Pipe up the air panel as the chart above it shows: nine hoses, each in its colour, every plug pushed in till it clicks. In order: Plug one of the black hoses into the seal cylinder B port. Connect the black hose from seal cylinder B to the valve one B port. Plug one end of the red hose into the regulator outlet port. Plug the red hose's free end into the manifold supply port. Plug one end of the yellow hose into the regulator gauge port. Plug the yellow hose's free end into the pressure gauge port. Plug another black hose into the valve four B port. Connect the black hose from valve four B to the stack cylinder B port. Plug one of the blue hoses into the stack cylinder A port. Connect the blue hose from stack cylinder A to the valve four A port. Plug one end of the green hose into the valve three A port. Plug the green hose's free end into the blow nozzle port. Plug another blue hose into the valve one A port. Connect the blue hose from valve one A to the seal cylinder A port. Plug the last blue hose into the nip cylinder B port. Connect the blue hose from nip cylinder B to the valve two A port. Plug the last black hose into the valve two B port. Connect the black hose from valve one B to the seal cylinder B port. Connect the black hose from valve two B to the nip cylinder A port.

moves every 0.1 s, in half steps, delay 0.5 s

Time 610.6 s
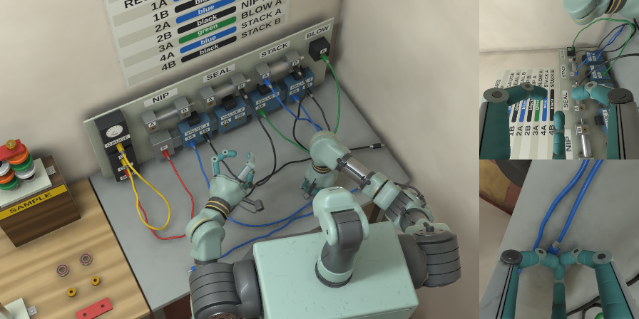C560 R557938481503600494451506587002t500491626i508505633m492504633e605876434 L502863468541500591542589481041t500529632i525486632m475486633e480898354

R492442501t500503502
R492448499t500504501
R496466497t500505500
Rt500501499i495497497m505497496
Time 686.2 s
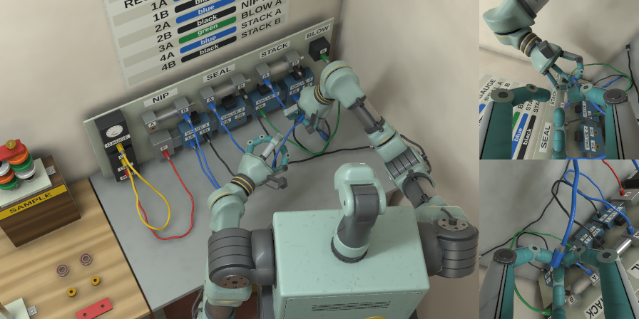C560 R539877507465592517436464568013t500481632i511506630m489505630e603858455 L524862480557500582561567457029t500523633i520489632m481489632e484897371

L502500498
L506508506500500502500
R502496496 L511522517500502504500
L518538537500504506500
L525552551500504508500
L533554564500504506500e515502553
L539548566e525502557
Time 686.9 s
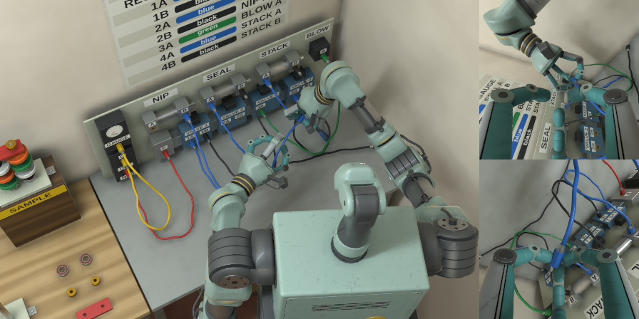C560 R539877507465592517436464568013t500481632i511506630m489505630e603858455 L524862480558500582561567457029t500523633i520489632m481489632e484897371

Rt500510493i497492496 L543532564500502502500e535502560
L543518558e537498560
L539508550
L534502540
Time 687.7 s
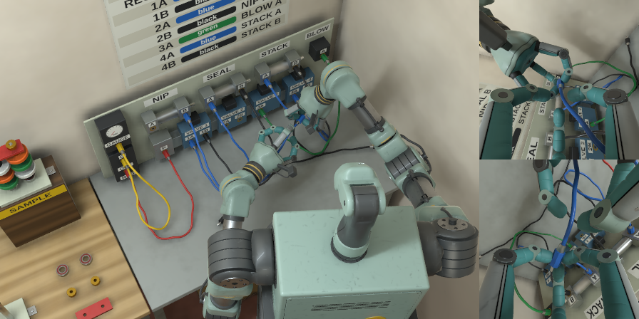C560 R539877507465592516436464568013t500481631i511506630m489505630e603858455 L533874496560502580557570456029t500523633i520489632m481489632e489897383

L502496498
Lt500495500i496502500m503502500
Lm504502500
Lt500495500i496502500m504502500
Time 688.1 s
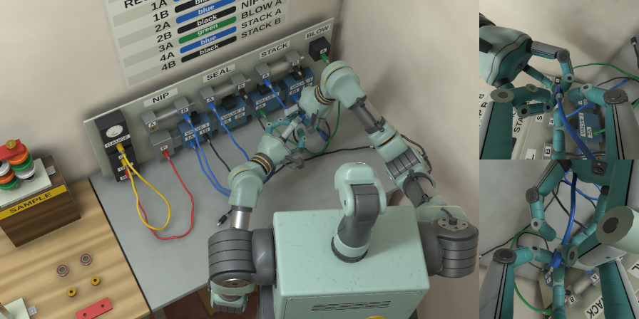C560 R540877507465592517436464568013t500481631i511506630m489505630e604858455 L538874501560503580556570456029t500523633i520489632m481489632e493896388

Lt500496500i496503500m504502500
Lt500497500i496503500m504502500
Lt500497500i496503500m504502500
Lt500496500i495502500m504503500
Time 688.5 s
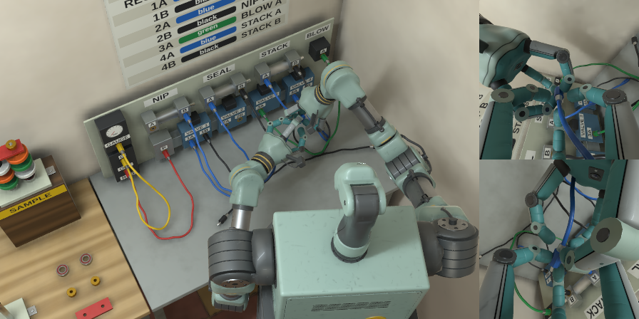C560 R540877507465592517436464568013t500481631i511506630m489505630e604858455 L538874502560503580556570456026t500520633i518489633m482489632e493896389

Lt500496500i495502500m504503500
Lt500496500i495502500m504503500
Lt500501500i500501500m504502500
Lt500501500m505502500
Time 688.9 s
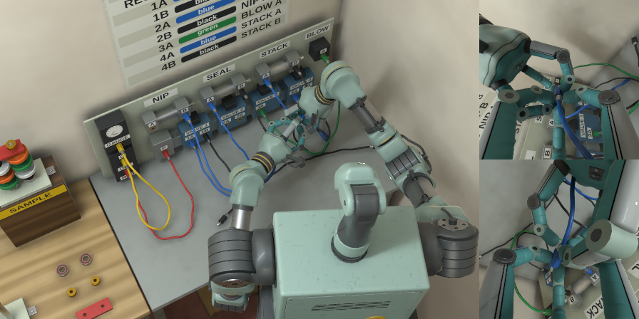C560 R540877507465592517436464568013t500481631i511506630m489505630e604858455 L538874502560503580556570456015t500515633i514492633m486492632e493896389

Lt500496497i495503496m504502497
Lt500489493i486508489m511506490
Lt500487491i483509486m514508486
Lm514508487
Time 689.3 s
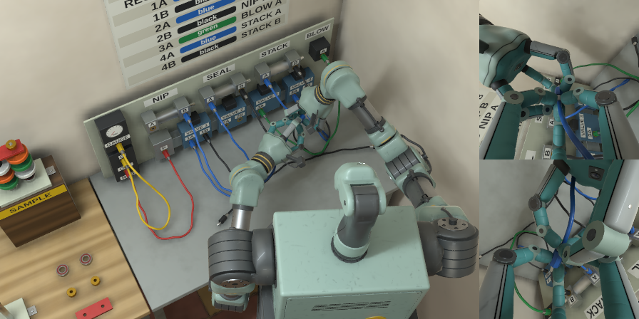C560 R540877507465592517436464568013t500481631i511506630m489505630e604858455 L538874502560503580556570456007t500512633i510494633m490495633e493896389

hold
hold
Rt500506496i498496498m500497499
Rt500500501i499500500m501500500
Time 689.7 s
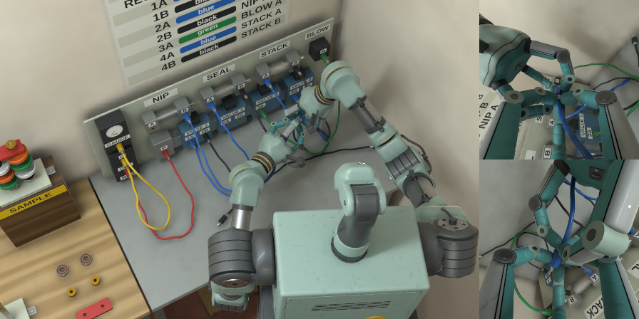C560 R539877507465592517436464568013t500481631i511506630m489505630e604858455 L538874502560503580556570456005t500511632i510494633m492495633e493896389

Rt500498500i501501500m499501500
Rt500497500i503501500m497501500
Rt500497499i504501500m496501500
Rt500492501i510505501m489506501
Rt500491501i511506501m485509501
Rt500495501m489507501
Ri505503501m495504501
Ri502502501
hold
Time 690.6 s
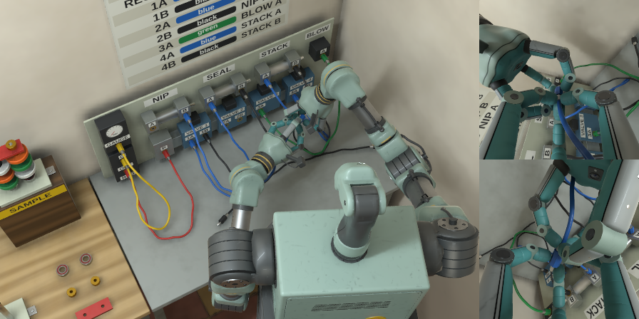C560 R539877507465592516436464568018t500478631i513508631m488507630e603858455 L538874502560503580556570456005t500511632i510494633m492495633e493896389

hold
hold
hold
hold
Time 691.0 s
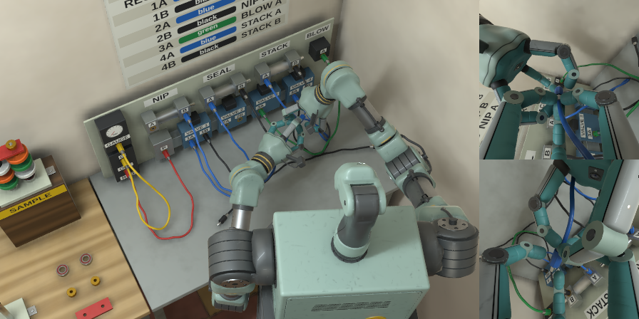C560 R539877507465592516436464568041t500471632i524513632m475514632e604858455 L538874502560503580556570456005t500511632i510494633m492495633e493896389

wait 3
R502494498
hold
R504490496
R506482494
R513466491
R519448487
R527438485504502504500e533474516
R533436484510504509500e540486506
R535446484515508517500e541514488
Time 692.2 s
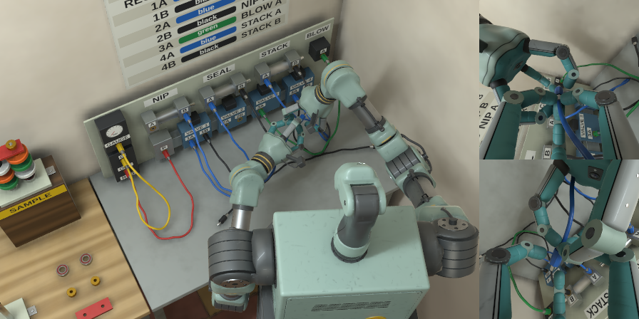C560 R540876507465592517436464568041t500471632i524514633m475514632e604858455 L538874502560503580556570456005t500511632i510494633m492495633e493896389

R539460484521512523500
R539476484527514529500 L498496498502500500500
R539486486530516534500 L494496500506498496500
R537490488532518536500 L486496503514494493500
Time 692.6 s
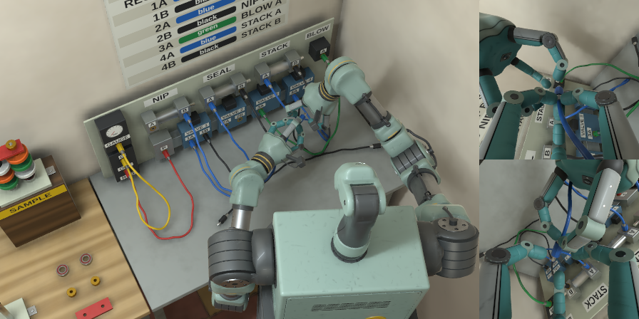C560 R542870506465592517436463568041t500471632i524514633m475514632e608854458 L538874502560503580556570456005t500511632i510494633m492495633e493896389

R537492488534520536500e501598410 L478496507523490485500
R535494488532518534500e495590410 L472494509527488481500
R531496490527514529500e490574417 L468494508527488481500
R526496491523512523500 L468496508523488483500
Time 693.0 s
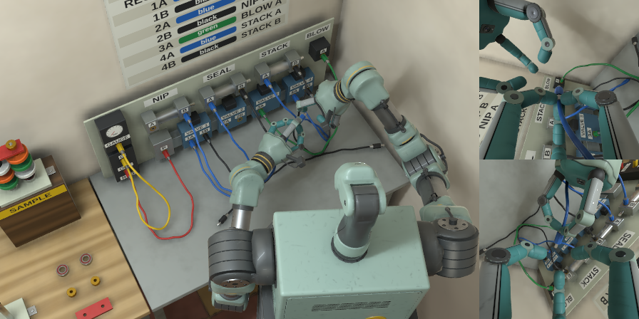C560 R547863504458587526443452567041t500471632i524514633m475514632e615858454 L538874502560503580556570456005t500511632i510494633m492495633e493896389

R522494491521510521500 L467498510521488485500
R529496481523510525500 L465500510523484483500
R542496470526506531500 L463498510523480483500
R559498453528502538500 L462500506515474483500
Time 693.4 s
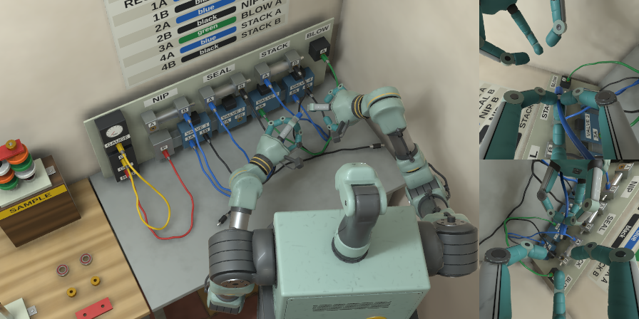C560 R553861503445569547463429560041t500471632i524514633m475514632e617873441 L535873503556491582562570465005t500511632i510494633m492495633e489896388

R571496438530496540500e535556366 L462504504503468488500e575502484
R578496426528490542500e543546358 L462512502486464491500e527502477
R576496422528488540500e545534358 L462514502476462495500e471504480
R568496431524488535500e540522378 L464508502476464495500e408500497
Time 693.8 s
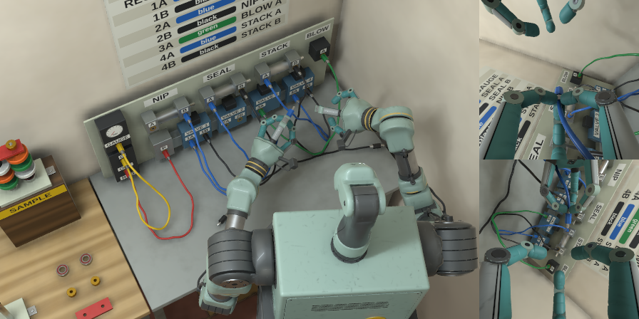C560 R556860502440556557475419553041t500471632i524514633m475514632e616882429 L531873505551478583569568476005t500511632i510494633m492495633e488896387

R553498445521490529500e531512401 L466506500478468495500e379496512
R542498456517492523500e520506425 L470508498480472495500e391492522
R534498462513494519500 L470516500476472497500
R532498466511494517500 L470518500472468497500
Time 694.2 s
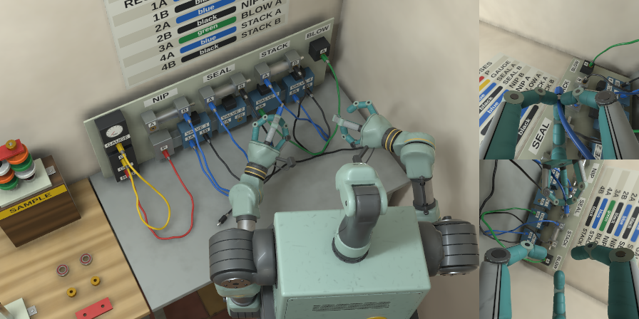C560 R567860494430531564495408539041t500471632i524514633m475514632e621891409 L523874507534469589578562492005t500511632i510494633m492495633e502897384

R525496473509496513500 L468518500470464496500
R515498483 L468516500470464496500
L472514501474468497500
L478510501478476497500
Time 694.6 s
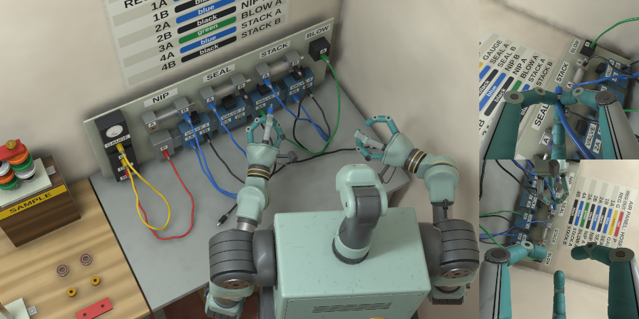C560 R577859484422510562510404528041t500471632i524514633m475514632e627894391 L518876507516480597580560499005t500511632i510494633m492495633e487897384

L484506499486484497500
L490502499
hold
hold
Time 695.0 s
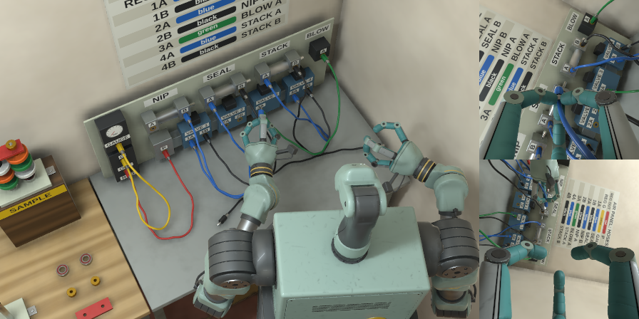C560 R581859480420501561516404523041t500471632i524514633m475514632e629894384 L513879508500493600581559504005t500511632i510494633m492495633e483896387

hold
hold
hold
R496498498 L498498498
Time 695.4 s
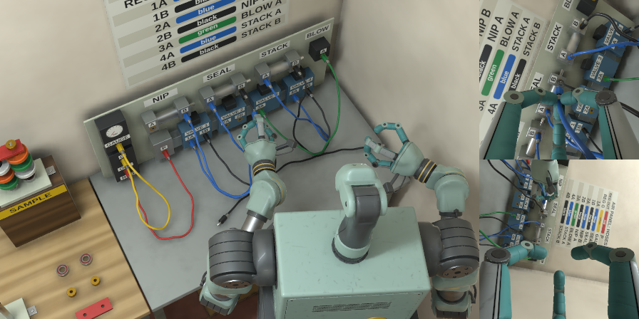C560 R581859479420500561517404523041t500471632i524514633m475514632e629894383 L509882508487505599581558508005t500511632i510494633m492495633e487896388

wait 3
L498496498
hold
hold
L496506500500498500500
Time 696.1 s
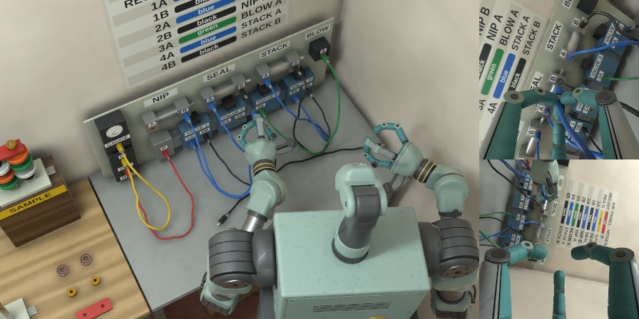C560 R581859479420500561517404523041t500471632i524514633m475514632e628894383 L509882508486505599581558508005t500511632i510494633m492495633e487896389

L496516500498496498500
L492532504498492498500
L490546505496488498500
L485562509496484498500e550504495
L483574511494480496500
L481582511494480496500
R498496498 L479584511496480496500
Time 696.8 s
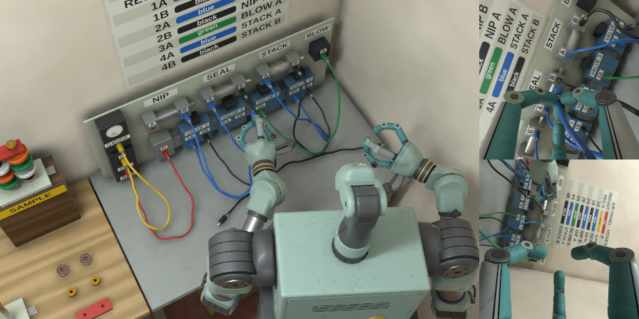C560 R581859479420500561517404523041t500471632i524514633m475514632e628894383 L509883508486505599581558509005t500511632i510494633m492495633e488896388

L477582513498480498500
L477580513500480500500
L475576515500478502500
L473574515502478502500
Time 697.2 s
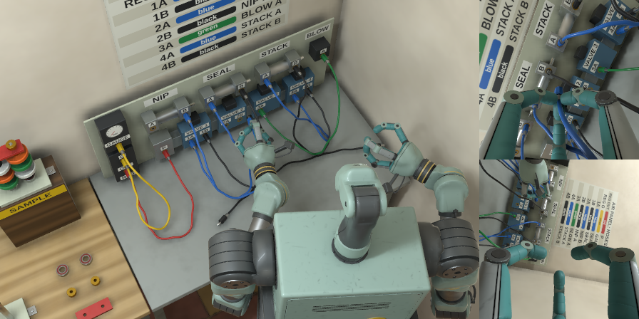C560 R581859479420500561517404523041t500471632i524514633m475514632e628894383 L506893510477508597581557515005t500511632i510494633m492495633e494897388

L469568520504480502500
L467560524506484502500
L466546528506488502500
L468534528506490502500t500487491i482510485m515509486
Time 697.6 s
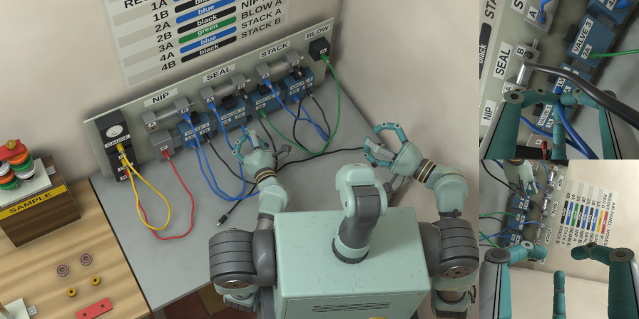C560 R581859479420500561517404523041t500471632i524514633m475514632e628894383 L503905512467509594580556522005t500511632i510494633m492495633e501896390

L475520525t500486490i481511483m517510484
L481510519t500484488i479512480m519511481
L487502511i478513479m520512480
hold
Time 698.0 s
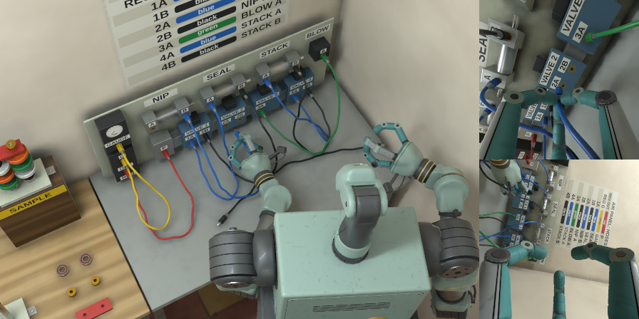C560 R581859479420500561517404523041t500471632i524514633m475514632e628894383 L498918516456507590575557533005t500511632i510494633m492495633e503894398

Lt500484487
hold
L496498498500500500500
hold
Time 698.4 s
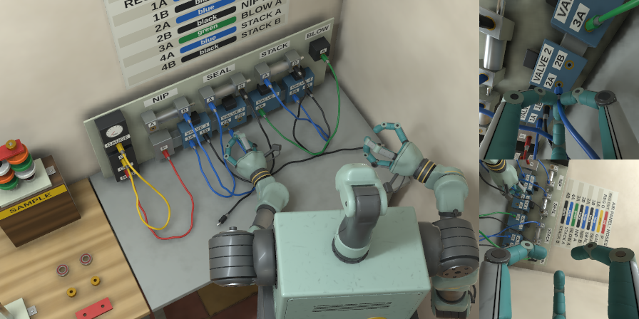C560 R581859479420500561517404523041t500471632i524514633m475514632e628894383 L494922520453504588573557537005t500511632i510494633m492495633e502892406

L498498498
hold
L496498500500502500500
L494500504502504498500
L490502505502506498500
L492500508
L491500510
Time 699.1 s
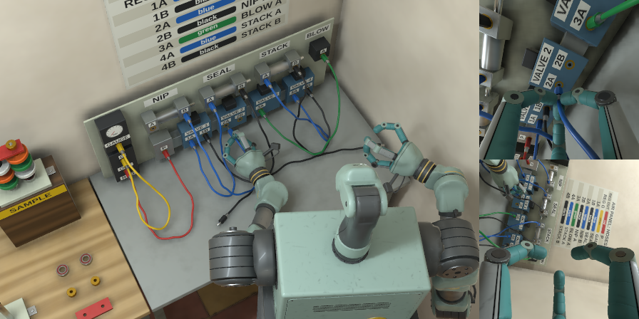C560 R581859479420500561517404523041t500471632i524514633m475514632e628894383 L493922521453505588573557536005t500511632i510494633m492495633e501891407

L493498510
L491498510
L494496508
hold
